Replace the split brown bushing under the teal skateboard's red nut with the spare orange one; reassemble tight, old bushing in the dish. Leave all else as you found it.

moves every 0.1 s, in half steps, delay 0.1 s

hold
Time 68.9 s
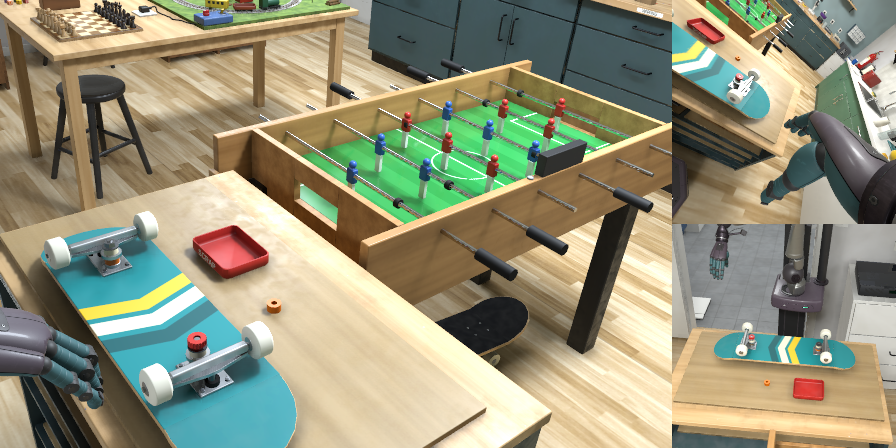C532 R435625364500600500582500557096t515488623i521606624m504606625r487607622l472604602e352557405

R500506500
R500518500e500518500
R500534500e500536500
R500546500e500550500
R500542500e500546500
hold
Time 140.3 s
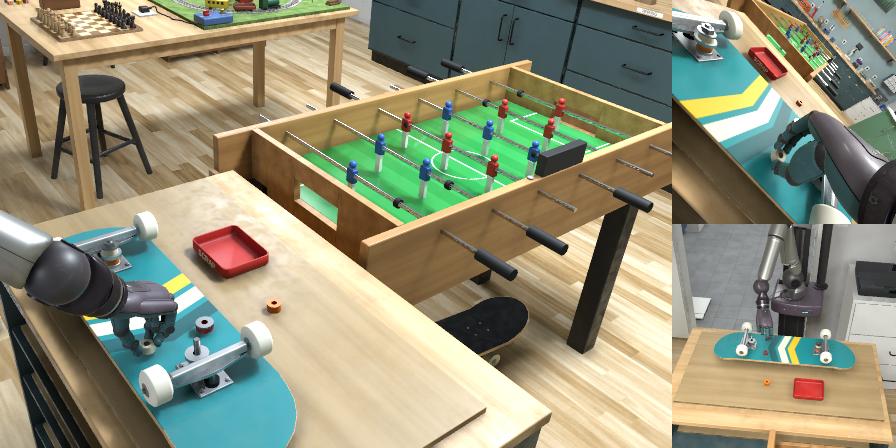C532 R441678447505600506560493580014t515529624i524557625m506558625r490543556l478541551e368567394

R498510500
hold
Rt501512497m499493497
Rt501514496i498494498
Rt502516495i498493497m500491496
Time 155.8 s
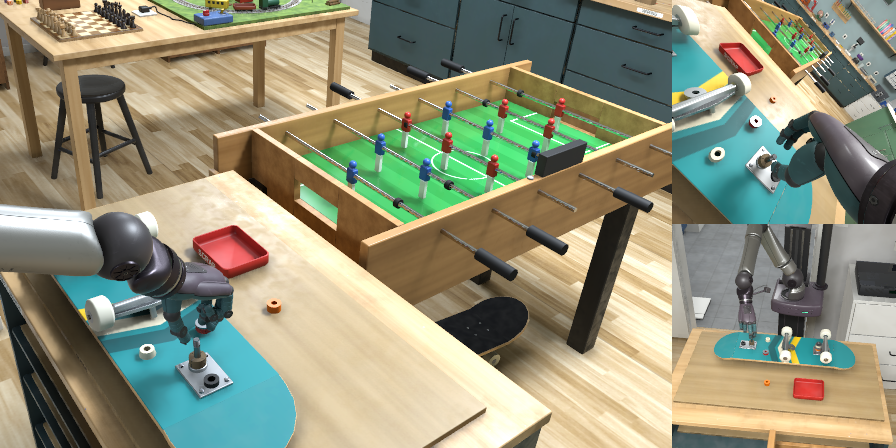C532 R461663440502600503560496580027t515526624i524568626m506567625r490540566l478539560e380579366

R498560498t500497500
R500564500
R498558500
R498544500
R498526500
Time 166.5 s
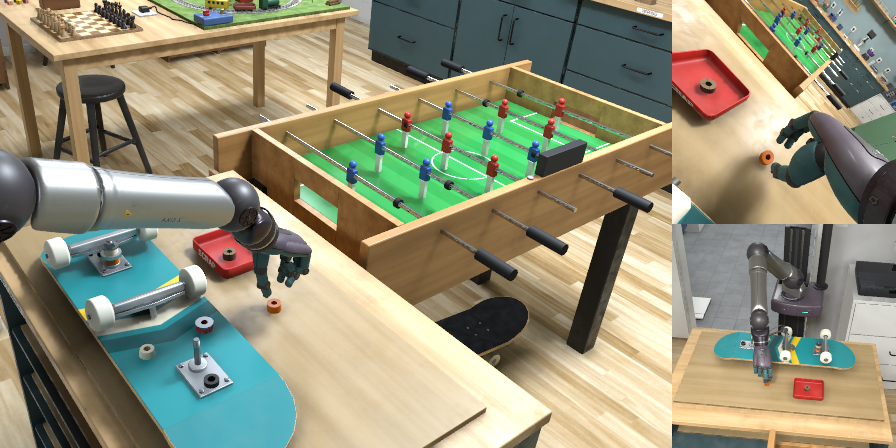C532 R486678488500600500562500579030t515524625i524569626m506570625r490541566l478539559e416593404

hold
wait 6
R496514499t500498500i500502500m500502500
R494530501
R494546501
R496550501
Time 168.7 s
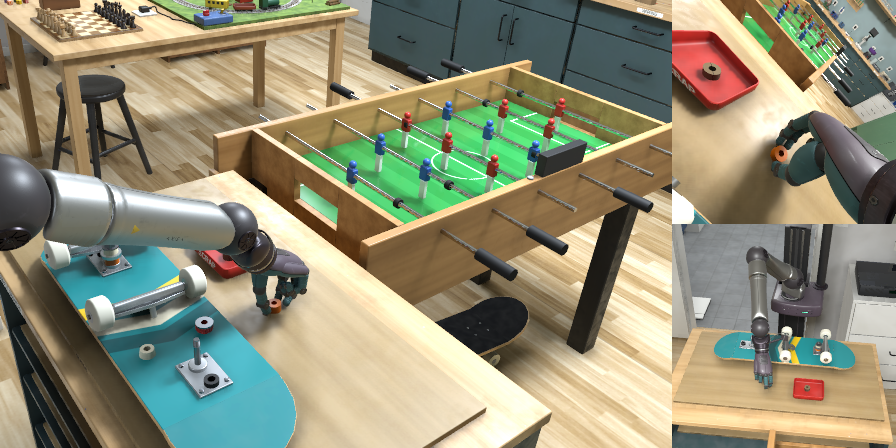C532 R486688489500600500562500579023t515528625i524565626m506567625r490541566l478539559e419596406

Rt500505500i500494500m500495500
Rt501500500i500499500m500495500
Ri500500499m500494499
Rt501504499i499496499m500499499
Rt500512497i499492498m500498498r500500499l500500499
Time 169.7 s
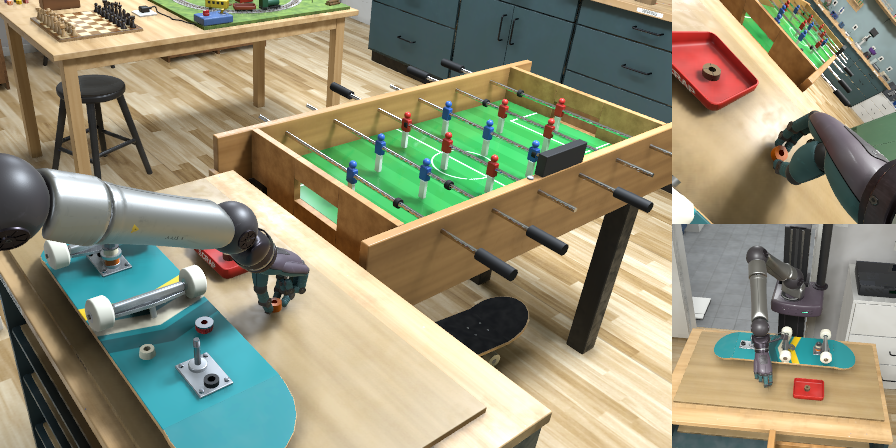C532 R485687488500600500562500579017t513530624i524562626m506561625r490541562l479540555e418595406

R487424478r500500497l500500498
R477404458t503516496r500500497l500500498
R465398429l500501498
R454402409t503517495i498490497r500501498l500501498
R445418392t504518495i498489497m499493498
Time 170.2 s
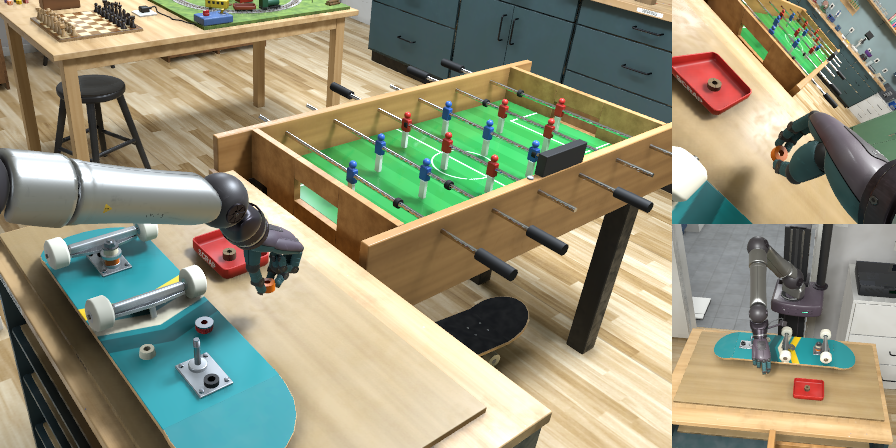C532 R482672481500600500562500579016t514530625i524562626m506561625r490541558l479541553e411588400

R441434381t504519494i498488496r499501498l500501499e409452412
R436448374e405460411
R434460370r500501499e401466413
R434470372r500502499e402472421
R435480376e404478429
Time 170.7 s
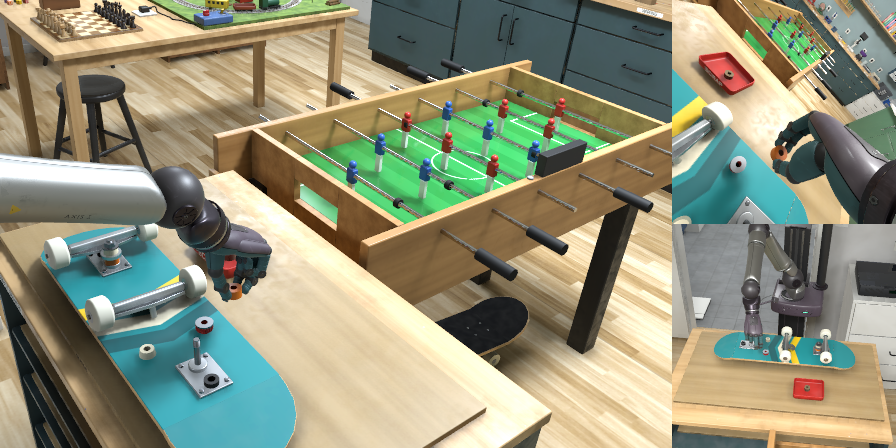C532 R470659456501600500562499579016t514531625i524562626m505561625r490542556l478542551e390577380

R445486394e416486442
R457492416
R471496444
hold
hold
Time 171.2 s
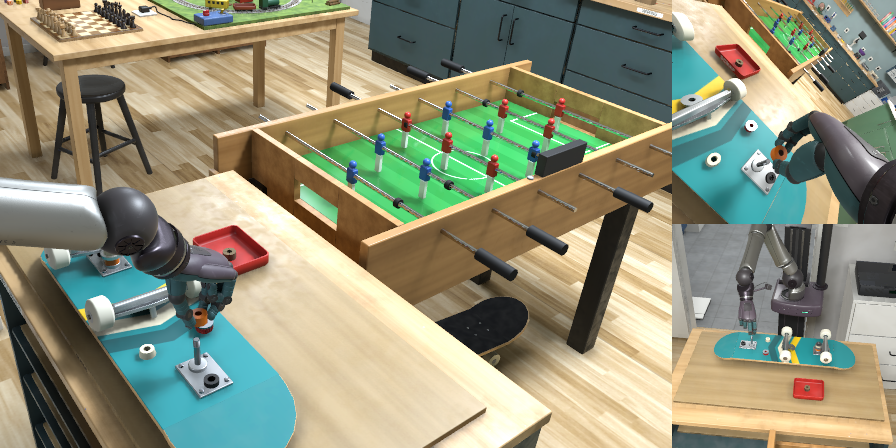C532 R462658440500600500562500579016t514531625i524562626m505561625r490543556l478542551e377576372

hold
hold
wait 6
R498516498
R498532498
R498540498
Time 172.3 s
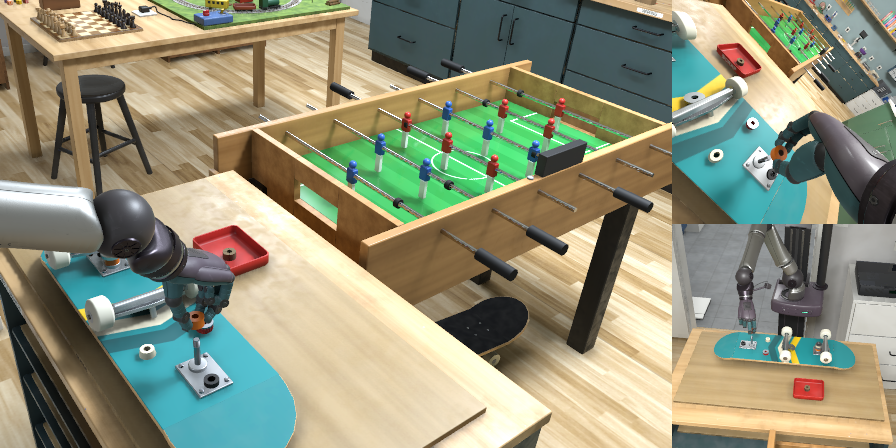C532 R461659439500600500562500579016t514531625i524562626m505561625r490543556l478542551e378576371

R498534500
R498528500
R498522500i497487495
hold
R498508500
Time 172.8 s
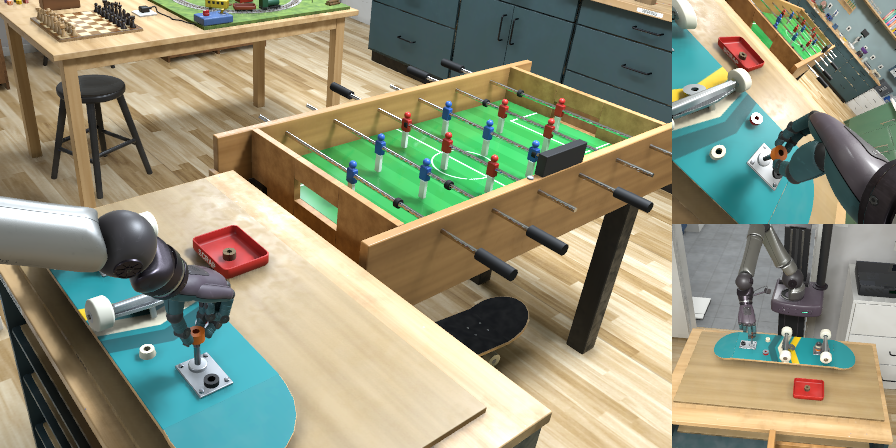C532 R461665439500600500562500579016t514531625i524562626m505560625r490543556l478542551e380577371

hold
hold
hold
R498514500
R498526500
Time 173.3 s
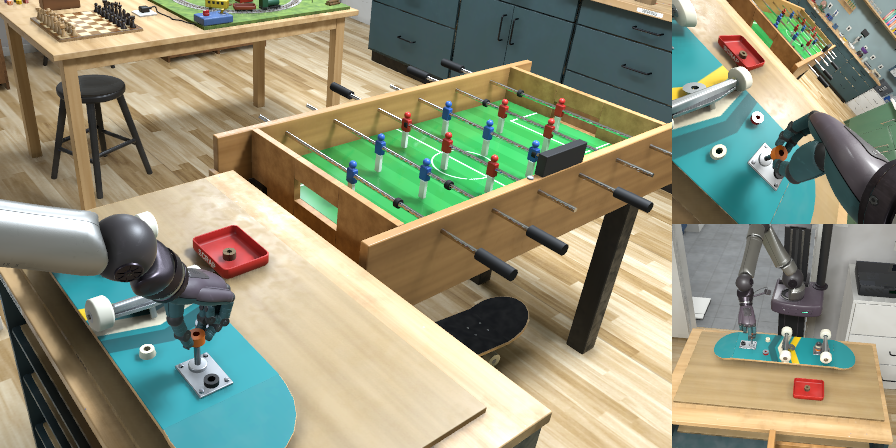C532 R461666439500600500562500579016t514531625i524562626m505560625r490543556l478542551e381577371

R498540500
R498548498
R498546498
R498538500
R498530500
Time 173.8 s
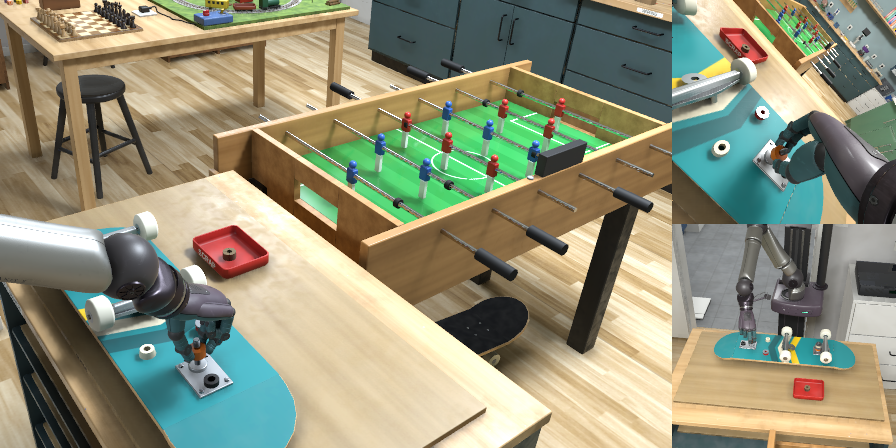C532 R461673439500600500562500579016t515531625i524562626m505560625r490543556l478542551e385579370

R498522500
R498516498t502518494m501495498
hold
hold
hold
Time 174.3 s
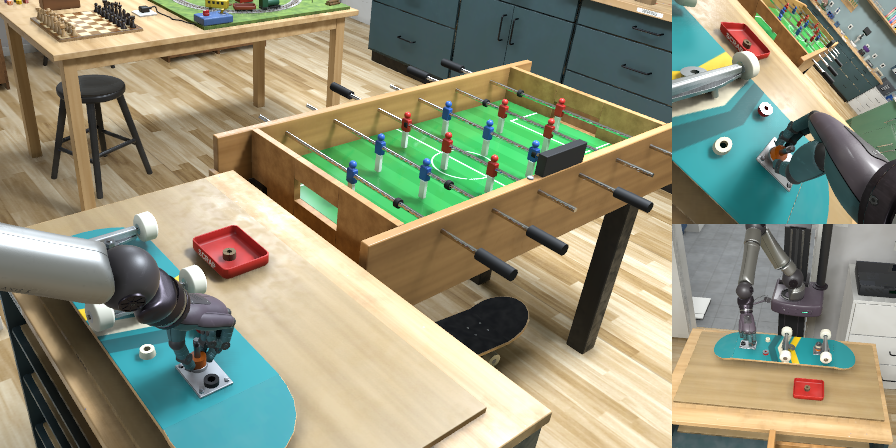C532 R461676439500600500562500579016t514531624i524562626m507561625r490543556l478542551e386580370

Rt502514496i499490497m500496498
Rt501505499i500497499m500499499
R498502500t500499500i500501500m500501500
Rt500497500i499503500m500503500
Rt500495500i499505500m500505500
Rt501491499i499509499m500510500r500498504l501498502
Rt501494500i500506500r500499503l501497503
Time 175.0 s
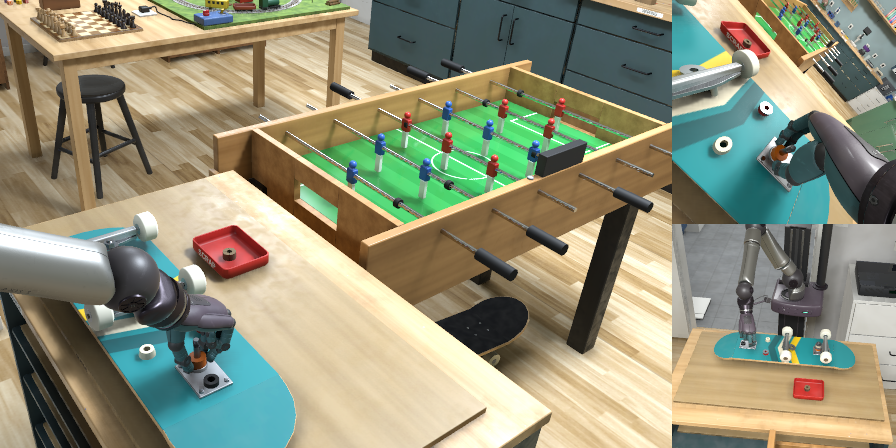C532 R461677439500600500562500579023t514527625i524566626m507564625r490543556l478542551e386580370

Rt500498500m500504500r500498506l500498505
R500496500r500500504
R500480500t500501500r500500504l500500503
R498462500r500500502
R498444500r500500502l501500502
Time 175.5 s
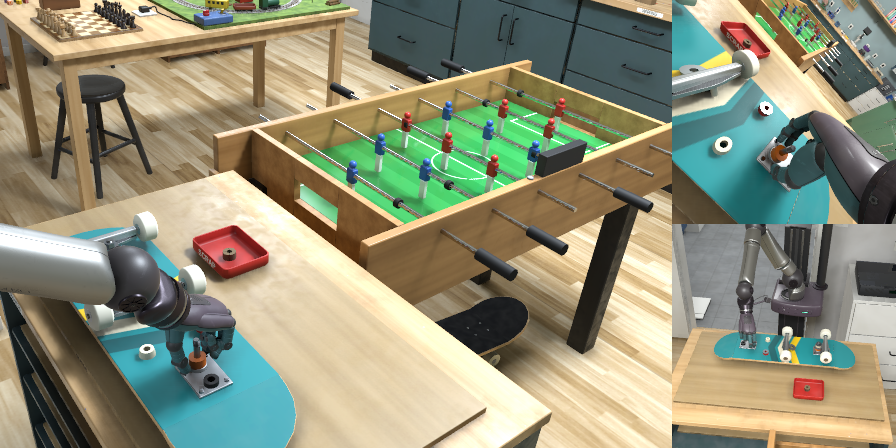C532 R462675439500600500562500579035t515522624i524572626m507572625r490541563l478539557e385579370

R496434499500502500500r500500502
R493434505498510498500l500500502
R488440512496520497500r500499501l500500501
R473454528493542495500
R461466542489562492500
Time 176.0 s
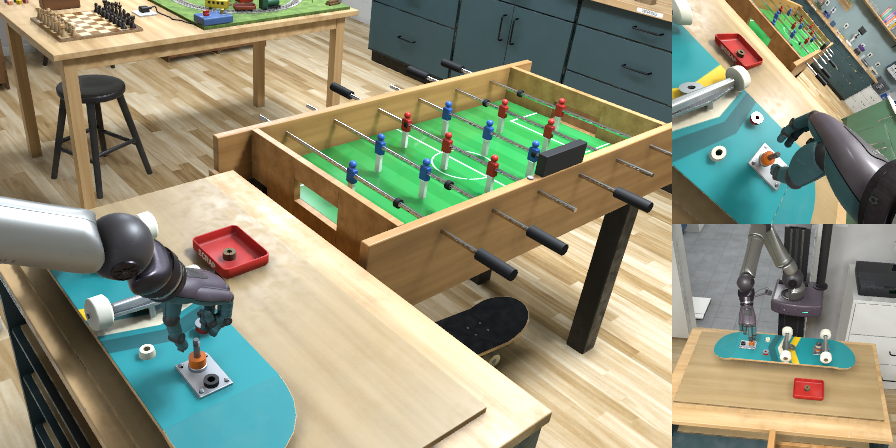C532 R461665440501600500565500576035t515522624i524572626m507572625r490541565l478539559e378575374

R456476547489570490500
R458482546490568488500
R463484540494564487500
R466488537494562487500
R465490539494562485500
